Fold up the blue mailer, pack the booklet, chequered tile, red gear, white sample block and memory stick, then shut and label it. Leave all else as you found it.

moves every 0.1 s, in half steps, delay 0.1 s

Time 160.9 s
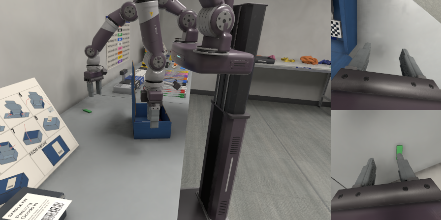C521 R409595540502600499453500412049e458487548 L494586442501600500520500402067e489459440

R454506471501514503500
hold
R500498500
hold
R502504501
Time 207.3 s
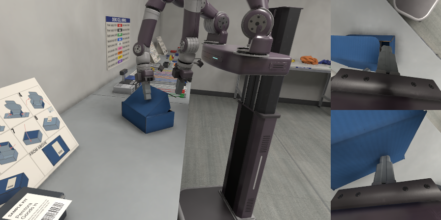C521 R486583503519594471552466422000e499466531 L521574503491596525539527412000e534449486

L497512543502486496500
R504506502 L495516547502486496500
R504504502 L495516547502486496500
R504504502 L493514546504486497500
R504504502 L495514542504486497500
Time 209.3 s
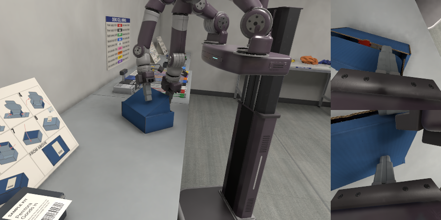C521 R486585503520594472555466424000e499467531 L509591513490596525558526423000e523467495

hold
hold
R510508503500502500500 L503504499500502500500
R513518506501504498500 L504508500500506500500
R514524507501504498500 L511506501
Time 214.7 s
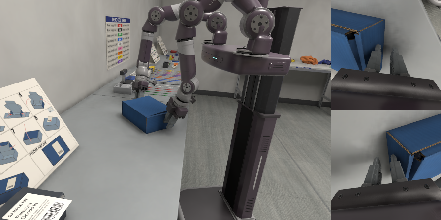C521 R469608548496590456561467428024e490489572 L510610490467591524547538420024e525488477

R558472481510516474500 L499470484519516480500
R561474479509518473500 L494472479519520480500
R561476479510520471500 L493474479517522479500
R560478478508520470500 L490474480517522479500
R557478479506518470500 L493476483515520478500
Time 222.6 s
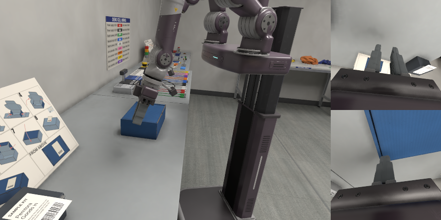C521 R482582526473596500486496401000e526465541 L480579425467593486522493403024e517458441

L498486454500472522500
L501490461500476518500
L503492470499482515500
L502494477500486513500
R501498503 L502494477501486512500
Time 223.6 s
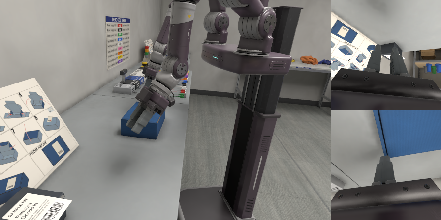C521 R481582529472596504486500401000e526466541 L480576403447578467562509422024e522462430

L508494453504478529500
L504494460505486531500
L501496467508494533500
L501496476512500535500
L502498481514502536500
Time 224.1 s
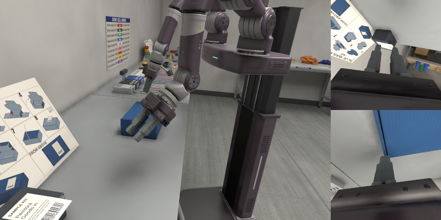C521 R481582529472596504486500401000e526466541 L481575391434565461569532435024e527469420

L504500487515504534500
L504500491517506533500
L507500495520508532500
L512502497521508530500
L517502497524508529500
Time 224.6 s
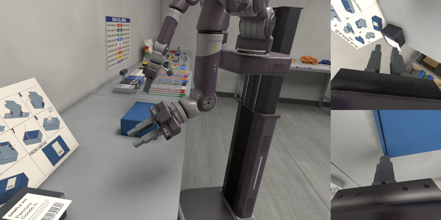C521 R481582529472596504486500401000e526466542 L482575387417548471554558440024e536480408

L519504498525510526500
L521504499526510524500
L522504500526510524500
L524504501527510522500e551552496
L528504502530512521500
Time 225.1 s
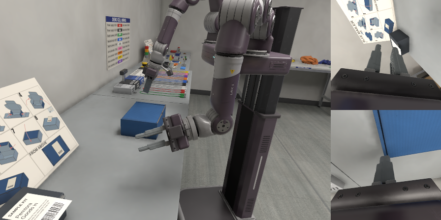C521 R481582529472596504486500401000e526466542 L487577386405528489530584456024e546492399

L531504504531512519500e582580582
L532504502530512517500
L542500509533516518500
L545502508534516517500
L538508500533514514500
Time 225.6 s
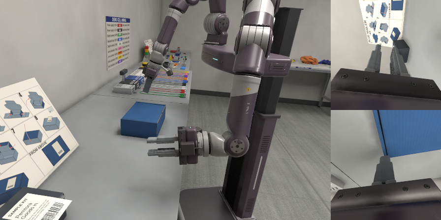C521 R481582529472596504486500401000e526466542 L494578386401511506510597479024e562509408

L534506499530514512500
L523502502519508507500
hold
hold
hold
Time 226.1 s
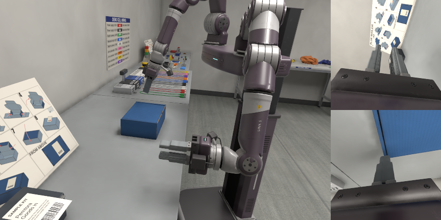C521 R481582528472596504486500401000e526466542 L501580386401500517500600500024e567518405

hold
hold
hold
L500496500
hold
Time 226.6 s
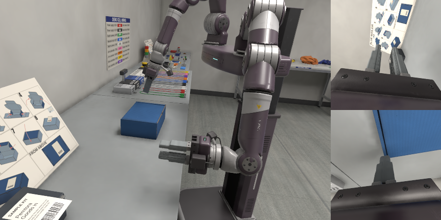C521 R481582529472596504486500401000e526466542 L501580386401500517500600500024e567518405

L501498503
R501500503
hold
B500502499
B501509495
B502519488
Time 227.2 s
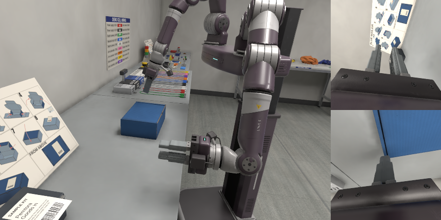C521 R481582529472596504486500401000e526466541 L501580385401500517500600500024e567518405

B504529482
B505538477
L501502494502502501500 B506546472
B507553468
B508557465
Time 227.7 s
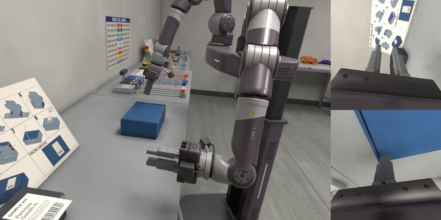C521 R482582521473596505479499402000e529466529 L494580377403500523500600500024e559518390

B509560464
B509561463
B509560464
B508557465
B507552468
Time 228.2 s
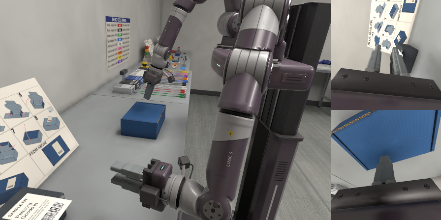C521 R484582501474596510465500406000e531466504 L473580356407500538500600501024e542518362

B506545472
B505537478
B504528483
B503518489
B501508495
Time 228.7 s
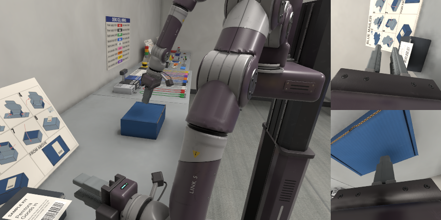C521 R483582489475596512457500410000e530466487 L459580346411500546500600501024e527518344

hold
R505498504
hold
hold
L501500498
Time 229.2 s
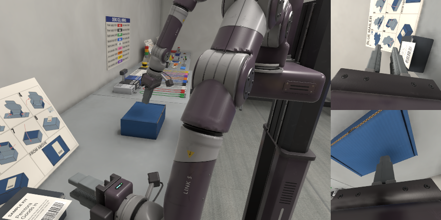C521 R483582488475596512455499411000e530466485 L457580345412500548500600500024e526518343

hold
hold
hold
L496532500
L490566497
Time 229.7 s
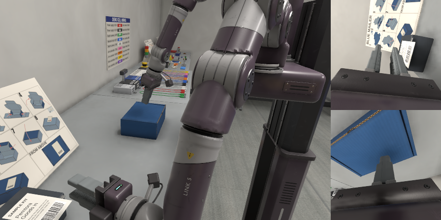C521 R483582487475596512455500411000e530466485 L457580345412500547500600500024e526518343

L488576497
L487572496498498499500
L484548501
L480522504
L476508504
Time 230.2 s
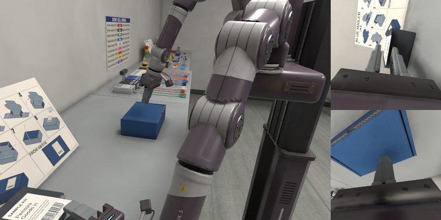C521 R483582487475596512455500411000e530466485 L453598344412500548500600500024e527541348

L473502505
L473500505
L476500504499498502500
L486500502
hold
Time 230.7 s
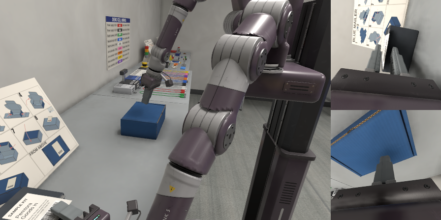C521 R483582487475596512455500411000e530466485 L447599345412500548500600500024e525546352

hold
hold
hold
hold
L503494504
hold
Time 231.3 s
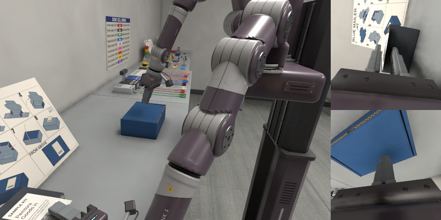C521 R483582487475596512455500411000e530466485 L445599345412500547500600500024e525547352

hold
hold
R502498501500500500536 L502498501500500500476
hold
hold
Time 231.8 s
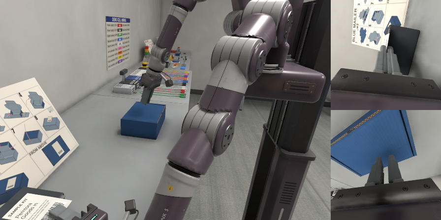C521 R483582487475596512455500411031e530466485 L445599345412500547500600500003e525546352

hold
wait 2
L502494501
R502498501493500501500 L502480501
R504496502484500501500 L504462502
R503494504481500502500 L505450503
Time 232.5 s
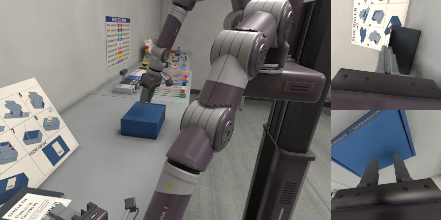C521 R483582487475596510455498411036e530465486 L445598345412501547501600500000e524544351

R501494503481500502500 L510448503
R501494503479500501500 L521442502
R501494503479500501500 L530438506
R497494507484500501500 L529448527
R489494513488500501500 L524462552500504500500
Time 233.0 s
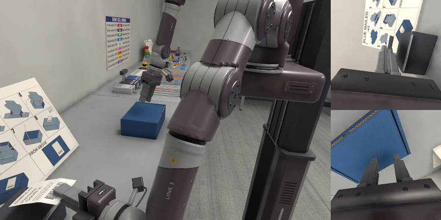C521 R482581487474596491455480413036e520460492 L450583346411500546500600499000e522524345

R482496518496498500500 L515478579500506500500
R478498523503496499500 L510492598502506501500
R475498524505496498500 L510498607502506501500
R473496523505498498500 L510498607499506502500
R473496523505498498500 L510498607499506502500
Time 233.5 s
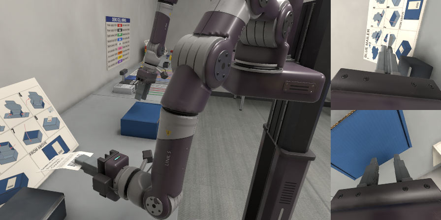C521 R476580492475596489457479412036e512458497 L453579369413501549501600500000e518513352

R475496524505496498500 L510498607502506501500
R473496523505496498500 L509498609502506501500
R473496523504498500500 L509498609
R473496523504498500500 L511498605500504500500
R474496521505496498500 L510498603500506500500
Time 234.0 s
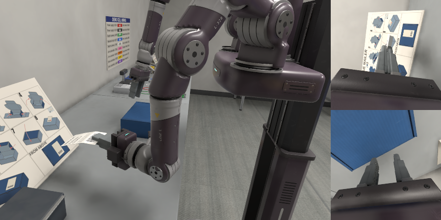C521 R469580498477597493459484410036e505458500 L454579395414501552500600500000e510510368

R474496521 L510500603
R472494522504496497500 L511498605501504503500
R473494524506496496500 L510498607502504501500
R474496525508498497500 L510498607502504501500
R473496523505498498500 L511498605500504500500
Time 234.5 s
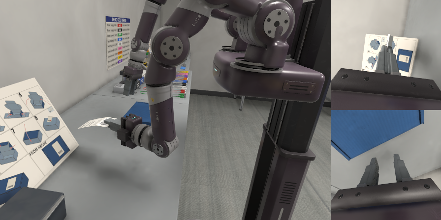C521 R461579504480598497463489408036e503460502 L456579427416500555500600500000e504510392

R476496522505496498500 L511500605500504500500
R476494522505496498500 L509498605500504500500
R476494522504498500500 L509498605500504500500
R476496522504498500500 L509498605500504500500
R474496521505496498500 L509498605502504501500
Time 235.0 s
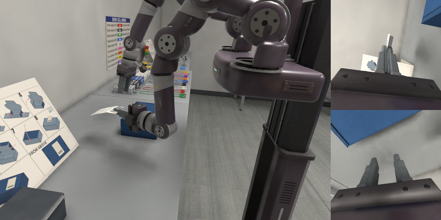C521 R453578510481598500465493407036e502463504 L458580456418500558500600499000e507511419

R473496520505496498500 L509498605501504498500
R474496521505496498500 L510498603501504498500
R475496519507496499500 L510498603500504500500
R476496517 L510500598500506500500
R486496511503498499500 L507498563
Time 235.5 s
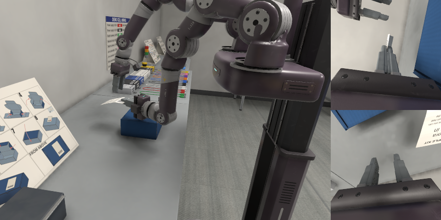C521 R446578516483598504468499405036e500468505 L460580485420500561499600500000e515512439

hold
R501496498502500501500 L501498498
hold
hold
hold
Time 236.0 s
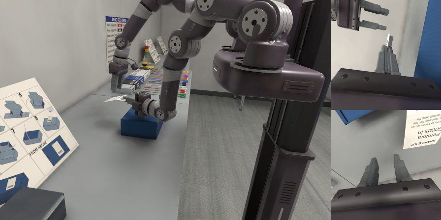C521 R444577517483598505469500405036e500469506 L460580490421500562500600500000e518513443

hold
L502498496
L501500494
hold
hold
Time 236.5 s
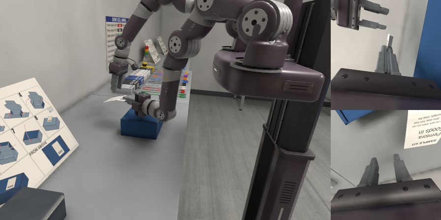C521 R444577517483598505469500405036e500469506 L460580490421500562500600500000e517513443

hold
B498498501
B492492505
B482483510
B472474515
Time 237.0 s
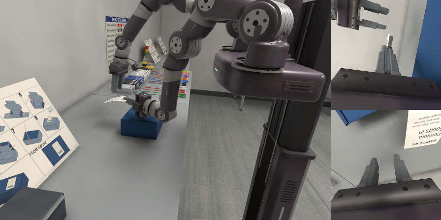C521 R445578517484599505470500405036e501469507 L461580490421500561500600500000e519513444

B465467519
B460462523
L501498503 B457459524
B457458524
B459460523
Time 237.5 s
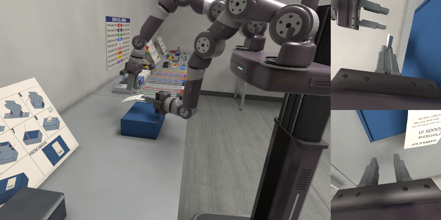C521 R464577524483598504477500403036e518469516 L482580498416500554500600500000e541513455

B463465521
B470472517
B479480512
B488489507
hold
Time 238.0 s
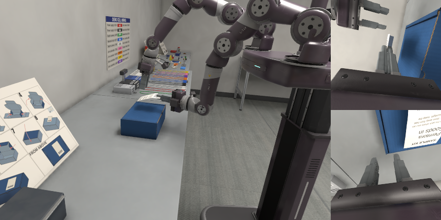C521 R477577530482598502484500401036e533470526 L497580505413500549500600500000e560513466

hold
hold
hold
hold
hold
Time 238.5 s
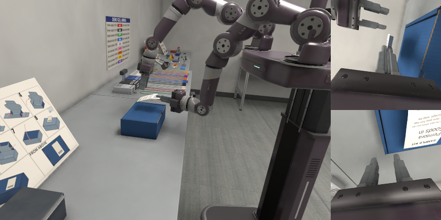C521 R477578529483598503484500401036e534469527 L497580505413500549500600500000e561513467

hold
hold
R495502469 L496506494
R490504442 L493514492
R488506432 L491518491500498500500
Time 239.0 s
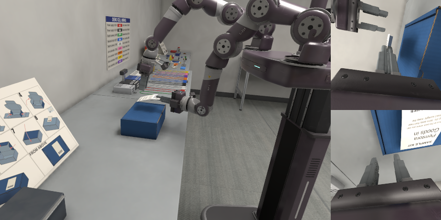C521 R476578527483598502484500401036e534470525 L496581505413500549500600500000e561514467

R487506431 L491518491
R486506433 L491518491500498500500
R488510438 L493518492
R492520456 L495518496
R497530474 L499520497
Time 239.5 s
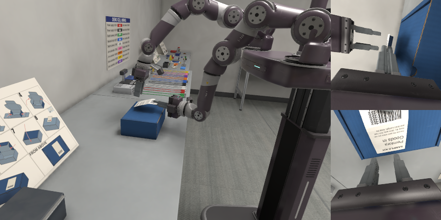C521 R472581508483598503484500401036e533476514 L493587503412500547500600500000e560520465

R501538489 L501518498
R502542496 L503518499
R503540499
R503538499 L503502499
R503528499
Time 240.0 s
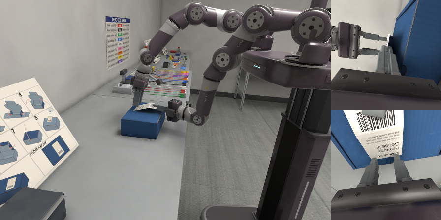C521 R472592506483599503484500401036e531486512 L493591503412500547500600500000e561525464

R503518499
R503508499
hold
hold
L503496499500500500514
R502502501
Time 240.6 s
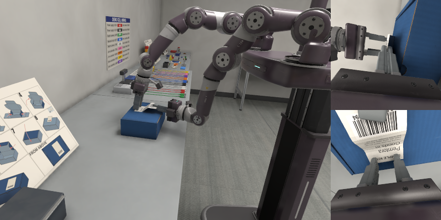C521 R472596506483598503484500401036e531490512 L493591503412500547500600500000e561525464

hold
L501500498
hold
R501500498
L507496495
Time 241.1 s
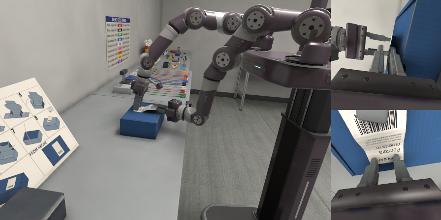C521 R472596506483598503484500401036e531491512 L493591502412500547500600500014e561525464

L519496489
L525498485502502501500
L525496485501504503500
L521498479
L516496477
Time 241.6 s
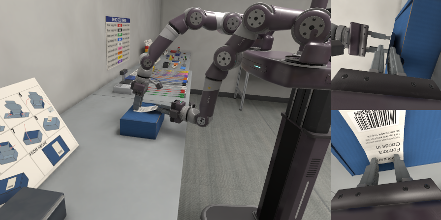C521 R472596506483598503484500401036e531491512 L497591500413500549500600500014e561524463

R510494498499500497500 L510494465
R522482495497500492500 L507496448
R542478491496500485500 L505494431
R566490488496500476500 L506492419
R562506488498500477500 L505492434
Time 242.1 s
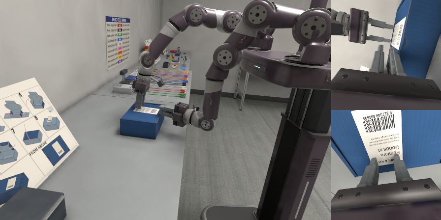C521 R475594505487599501484499401036e531487512 L500590490413500549500600500014e559522456

R532518493 L503496470
R516512499498500495500
R521490499
R533478496 L502498501
R549488490
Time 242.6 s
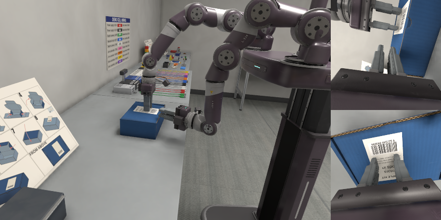C521 R486595503500600500484500401036e531486511 L500590480413500549500600500014e557521449

R545504491
R522516495
R507518499500500500500
hold
hold
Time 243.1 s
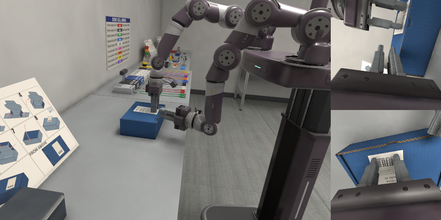C521 R494597502500600500484500401036e532482510 L501590479413500549500600500014e557521449

hold
hold
hold
R502502501
R502504501
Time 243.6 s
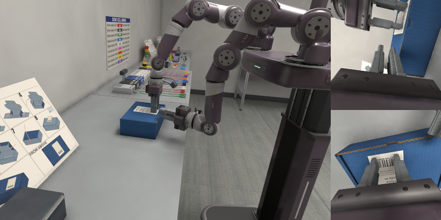C521 R494597502500600500484500401036e532482510 L501590479413500549500600500014e557521449

hold
R503504499
hold
hold
R490492502
R476482504
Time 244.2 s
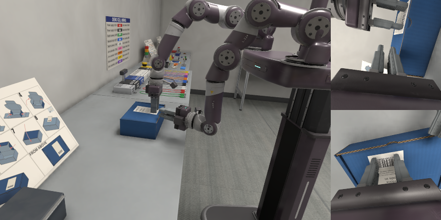C521 R494597502499600500484500401036e532482510 L501590479413500549500600500014e557521449

R456482508
R447494508
R466508506
R489516504
R500510500
